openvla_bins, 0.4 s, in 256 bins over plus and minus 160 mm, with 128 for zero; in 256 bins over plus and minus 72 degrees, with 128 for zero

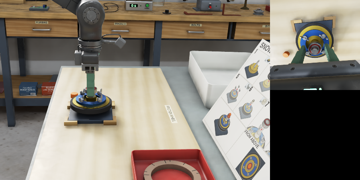R -132 -5 1084, -4 93 37, 9 37 -92, 53. Base. Camera 500, 4 -93 -37

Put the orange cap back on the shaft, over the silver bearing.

128 115 123 128 128 128 122 128 128 128
